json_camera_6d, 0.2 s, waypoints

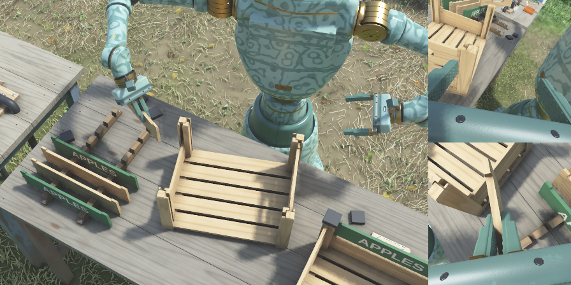R -219 -80 1680, 37 84 40, -80 51 -33, 9. L 409 -83 1610, -93 3 38, 16 -87 47, 110. Base. Camera 1553, -2 -57 -82
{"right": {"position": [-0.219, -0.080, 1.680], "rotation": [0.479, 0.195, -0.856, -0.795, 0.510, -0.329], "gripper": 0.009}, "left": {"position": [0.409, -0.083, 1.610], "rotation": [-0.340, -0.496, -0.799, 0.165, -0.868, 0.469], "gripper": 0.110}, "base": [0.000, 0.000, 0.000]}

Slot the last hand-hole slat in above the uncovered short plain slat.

{"right": {"position": [-0.205, -0.063, 1.649], "rotation": [0.378, 0.249, -0.892, -0.876, 0.408, -0.257], "gripper": 0.000}, "left": {"position": [0.408, -0.084, 1.611], "rotation": [-0.339, -0.496, -0.799, 0.167, -0.868, 0.468], "gripper": 0.110}, "base": [0.000, 0.000, 0.001]}
